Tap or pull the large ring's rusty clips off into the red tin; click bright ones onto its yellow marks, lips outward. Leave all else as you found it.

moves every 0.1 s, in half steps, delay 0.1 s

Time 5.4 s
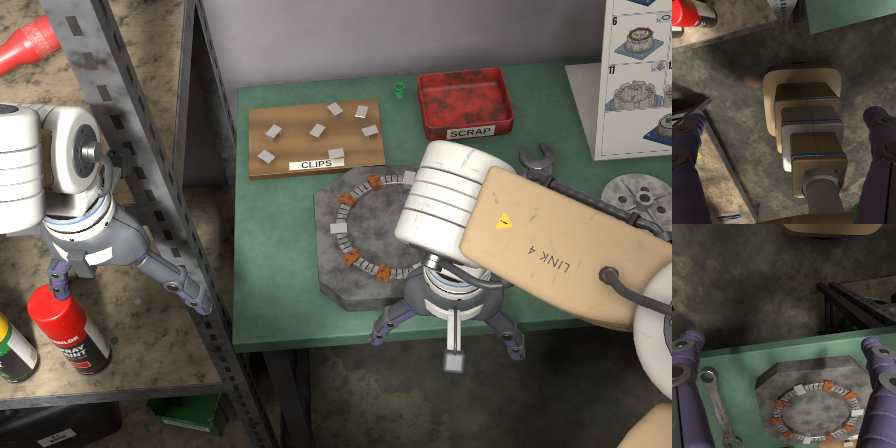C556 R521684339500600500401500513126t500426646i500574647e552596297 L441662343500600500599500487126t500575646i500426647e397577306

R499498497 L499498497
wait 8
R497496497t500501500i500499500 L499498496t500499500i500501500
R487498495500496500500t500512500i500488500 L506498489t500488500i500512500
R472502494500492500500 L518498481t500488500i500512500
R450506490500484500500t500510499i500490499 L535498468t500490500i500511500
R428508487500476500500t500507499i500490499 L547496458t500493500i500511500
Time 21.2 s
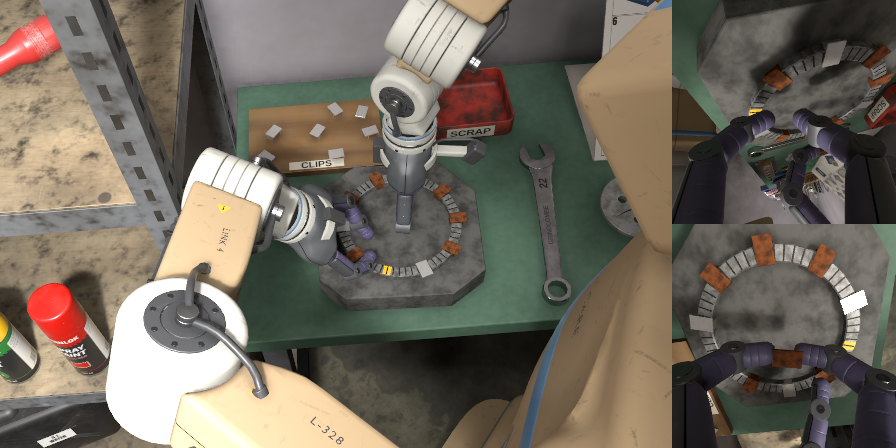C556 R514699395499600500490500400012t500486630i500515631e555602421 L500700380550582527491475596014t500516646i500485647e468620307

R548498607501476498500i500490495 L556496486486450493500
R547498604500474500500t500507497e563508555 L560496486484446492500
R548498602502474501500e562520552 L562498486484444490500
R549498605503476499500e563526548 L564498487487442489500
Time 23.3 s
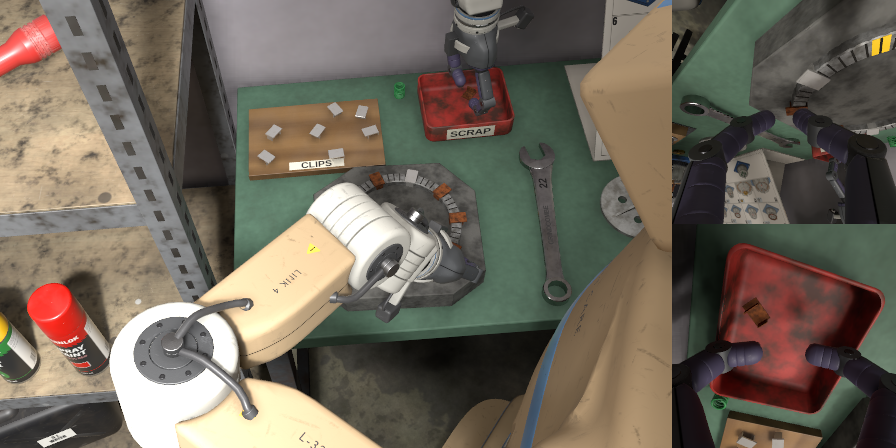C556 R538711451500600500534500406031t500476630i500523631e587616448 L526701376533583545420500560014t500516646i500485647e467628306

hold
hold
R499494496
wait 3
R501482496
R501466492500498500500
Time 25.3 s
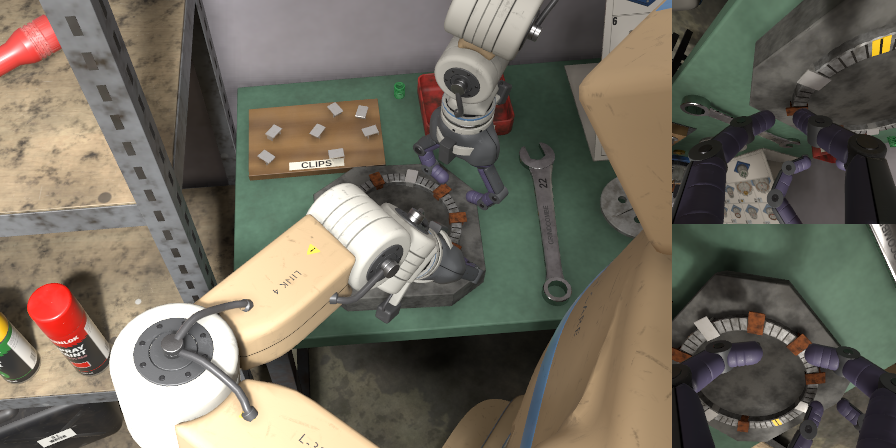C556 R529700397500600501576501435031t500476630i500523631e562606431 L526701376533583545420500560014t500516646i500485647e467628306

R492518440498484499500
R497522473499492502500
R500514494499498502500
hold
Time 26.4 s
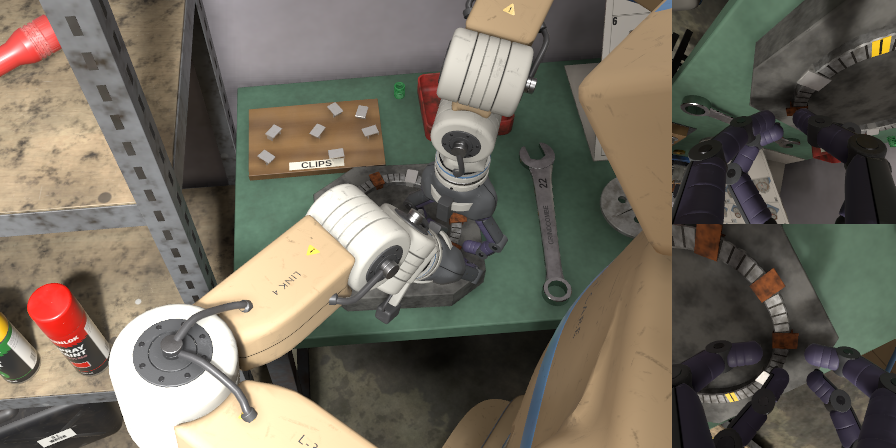C556 R527705383500600500584500446031t500476630i500523631e553610423 L526701376533583545420500560014t500516646i500485647e467628306

hold
hold
R502510501 L500498500
R500522500e494512498
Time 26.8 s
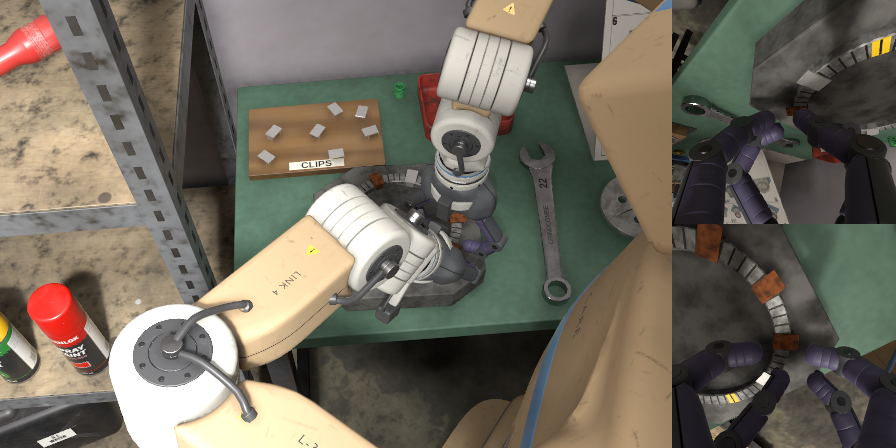C556 R527705384500600500584500446031t500476630i500523631e553610423 L526701376533583545420500560014t500516646i500485647e467628306

R500524500 L500500500
R503518499
R503514497t500504498i500493497
R501508498t500503500i500497500
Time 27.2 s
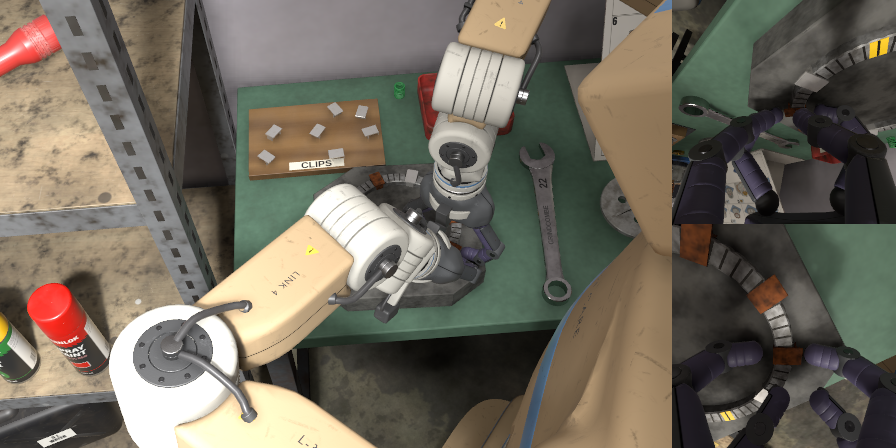C556 R527710384500600500584500446031t500476630i500523631e552613423 L525702376533583545420500560014t500516646i500485647e467629306

R501502498t500506498i500491497
Rt500509496i500485493
Rt500510495i500483491
Rt500508496i500485492
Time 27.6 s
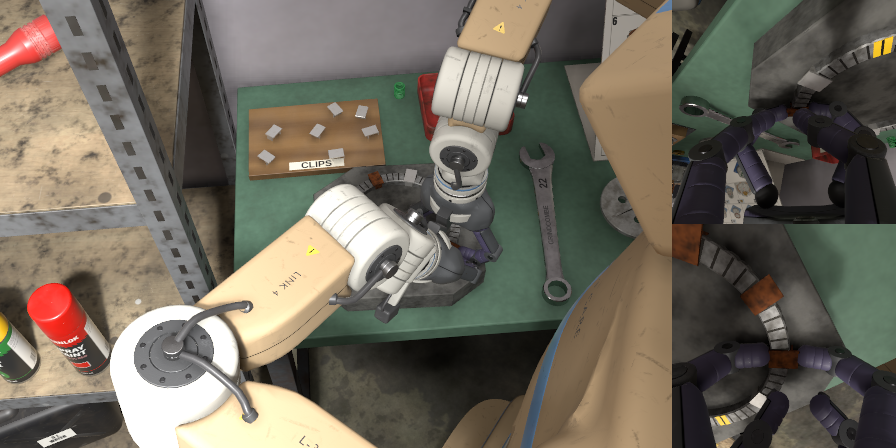C556 R527711384500600500584500446017t500482627i500516628e552614423 L526702376533583545420500560014t500516646i500485647e467629306

Rt500509495i500483490
Rt500509495
Rt500513495i500479489
R503498499t500512496i500481489
R503498499t500512496i500480489
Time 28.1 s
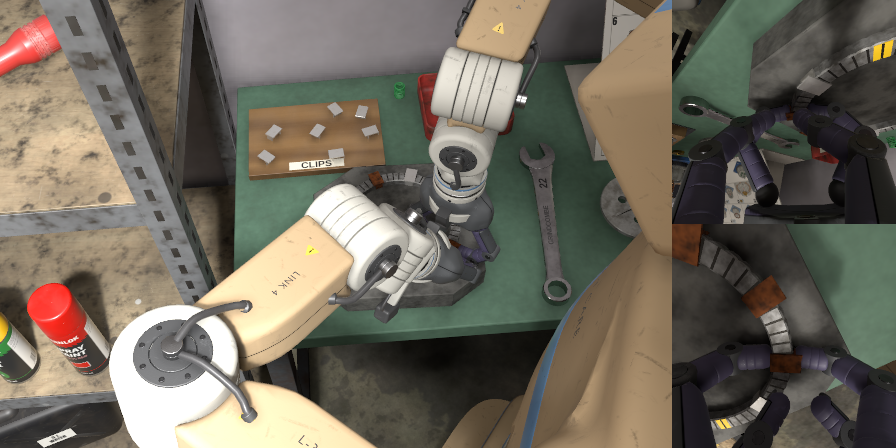C556 R527711384500600500584500446012t500485626i500514628e552614423 L525702376533583545420500560014t500516646i500485647e467629306

hold
R503500499 L503500499
L503502499
R503496499 L503506499
R503492499 L501510498
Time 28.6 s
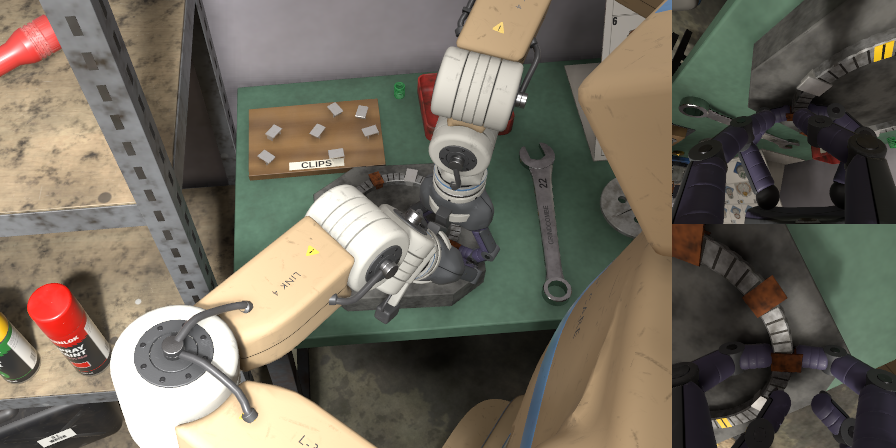C556 R527711384500600500584500446011t500485627i500513628e552614423 L526702376533583545420500560014t500516646i500485647e467629306

R503488499 L501514498
R501484498t500512494i500479486 L501516496
R501480496t500515492i500476483 L502518494
R501476498 L502520494t500503502
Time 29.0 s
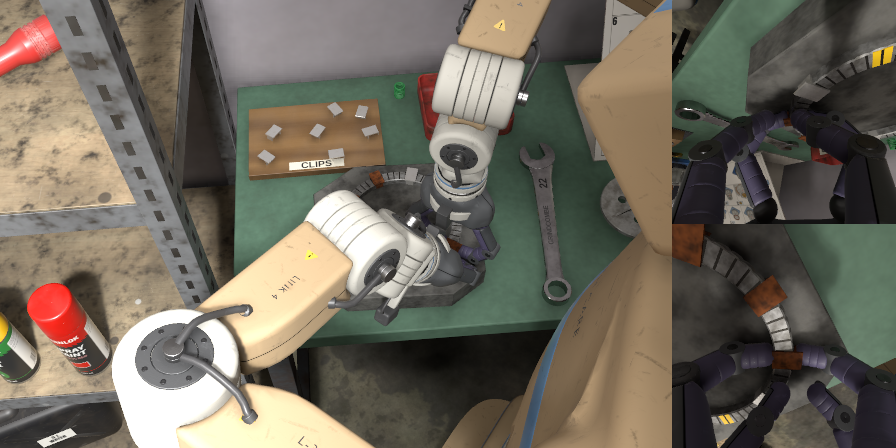C556 R527710384500600500584500446012t500486628i500515632e552613423 L525704376533582546420499559012t500513644i500485647e466631306

R499474497 L502520494
R499472497t500515491i500473481 L502522494t500506503
R504482501
R502486501 L502516494t500508504
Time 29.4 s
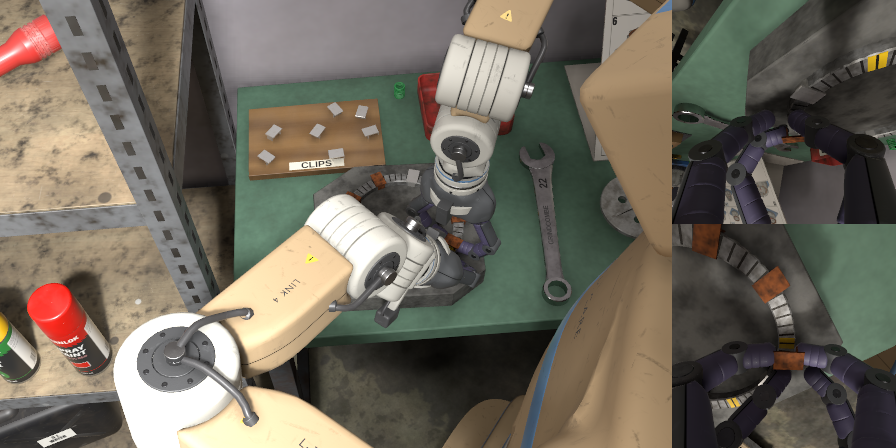C556 R527706383499600500584501446011t500487628i500515631e553610423 L525705376533582547420498559010t500512644i500485647e466632306

R502490501 L502514494t500508504
L502508494t500509504
L502492494t500509504
L502478494
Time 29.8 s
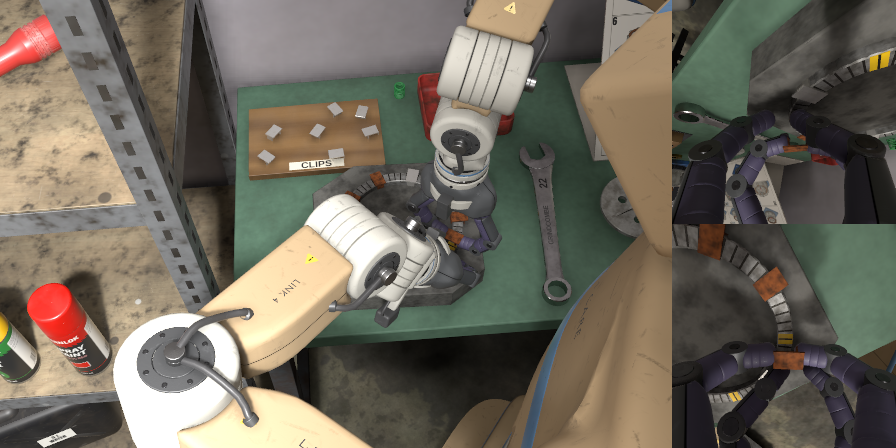C556 R527705384500600500584500446011t500487629i500514631e553609423 L525704376533582546420499560012t500513645i500485647e466631306

L503478499
L503488499t500497499
Lt500495498
Lt500495498
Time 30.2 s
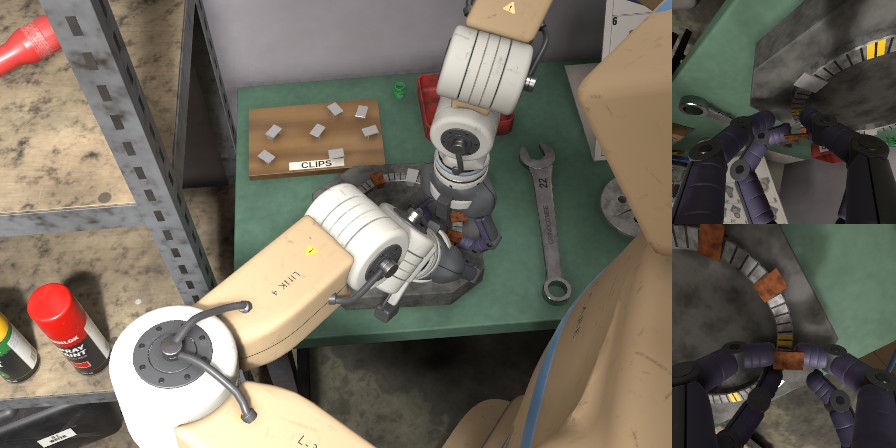C556 R527705384500600500584500446011t500487629i500514631e553609423 L526701376533583545420500560019t500520648i500485647e467629306

R501496498t500514492i500476485
R503486499t500512493i500480488
R502474505500494500500t500510495i500482490
R507474528500476500500t500509496i500484492
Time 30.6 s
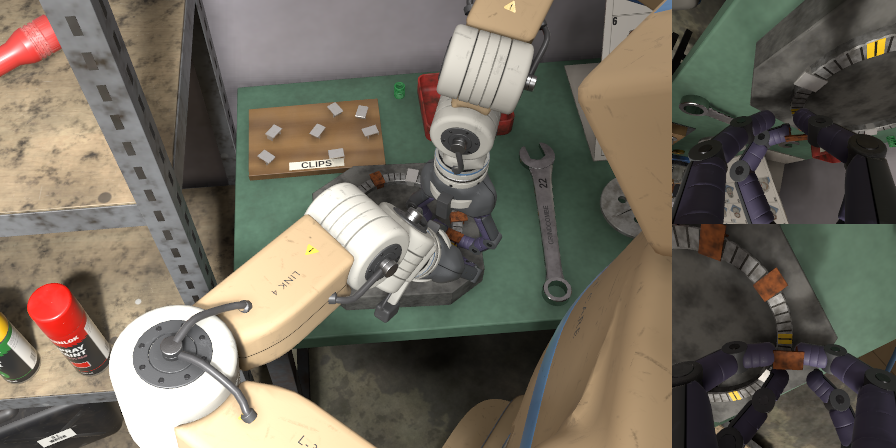C556 R527704384500600500584500446011t500487629i500515631e554608423 L526701376533583545420500560014t500516646i500485647e467629306

R511480553500458500500t500508496i500486493
R514488573500446500500
R516494580500440500500t500508496i500488494 L503498499
R518498581500438500500e550492537
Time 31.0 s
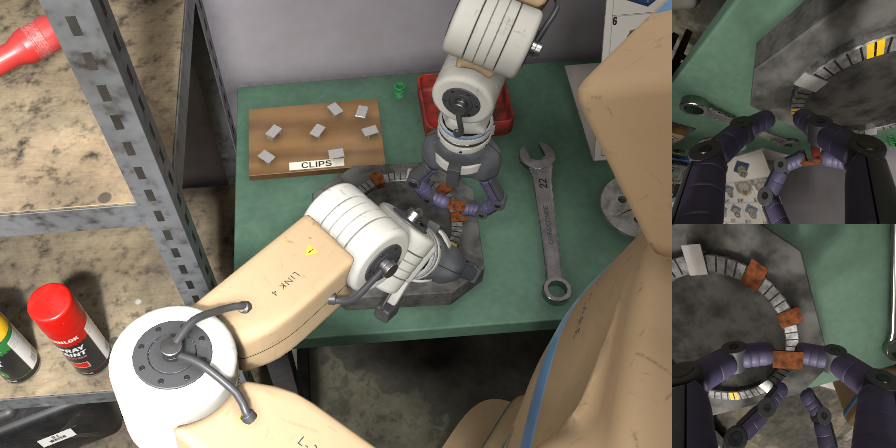C556 R529700395500600499596500471012t500486630i500515632e562605430 L526701376533583545420500560014t500516646i500485647e467629306

R516498580502438501500t500507496i500488494
R514496579502436501500
R514496579503436499500i500489494
R516498580503438499500
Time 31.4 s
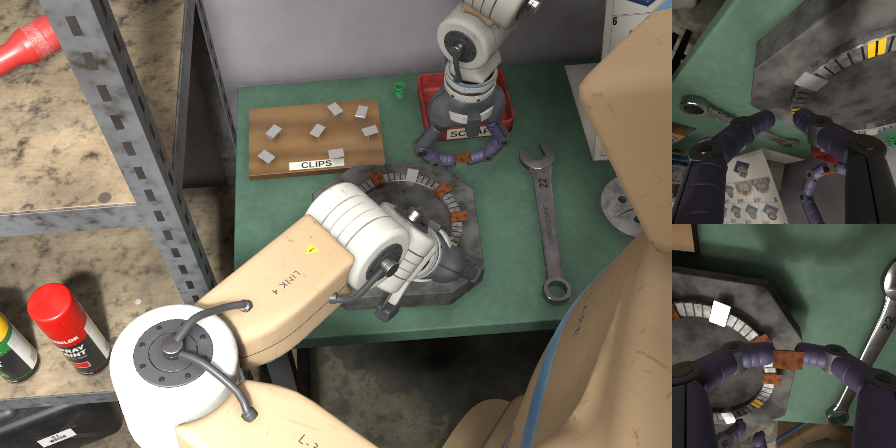C556 R532700415500600499597500524012t500486630i500515632e575604439 L526701376533583545420500560014t500516646i500485647e467629306

R516498580500436500500i500489495
R516496580500436500500e535512521
R516496580502436501500e528514517
R514500578502438501500e522518514
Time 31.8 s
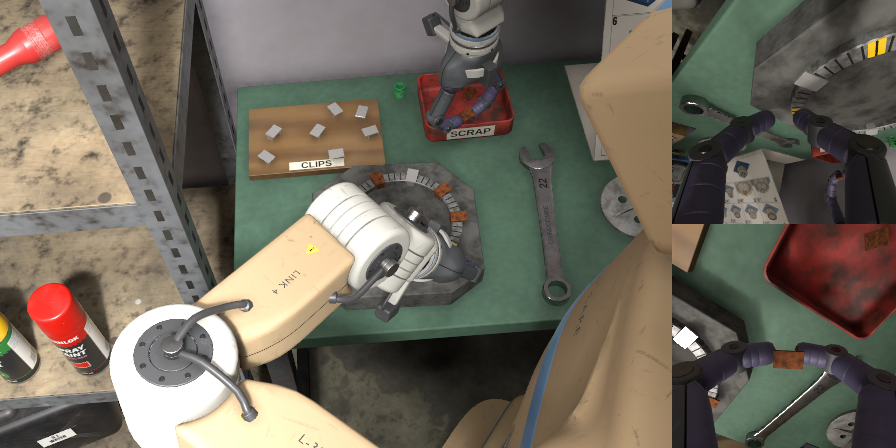C556 R535700431500600499579501562012t500486630i500515632e582605443 L526701376533583545420500560014t500516646i500485647e467629306

R513506575502438501500e515518512
R512526560503450499500e504532512
R508544541503464499500t500505497i500492496e496542511
R505544521502480501500t500502499i500497499
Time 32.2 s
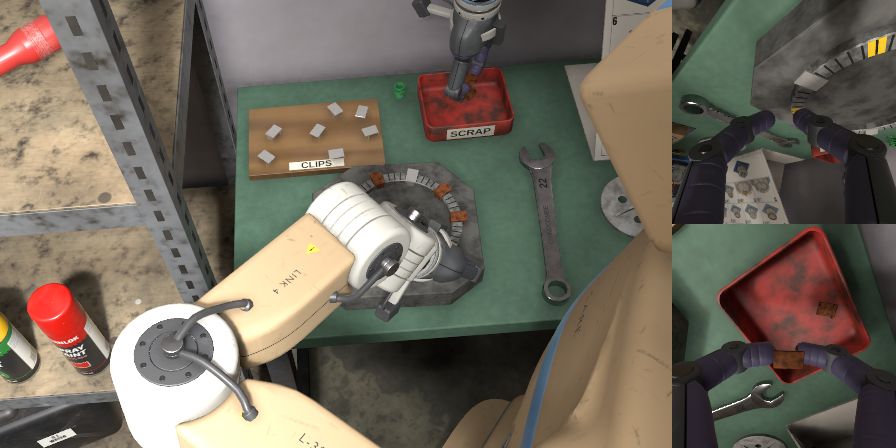C556 R538703448500600499546500589012t500486630i500515632e586609446 L526701376533583545420500560014t500516646i500485647e467629306

R501530504t500499500i500501500
R501516496t500497500i500503500
Rt500495500i500504499
R499496496500500500500t500489501i500509498
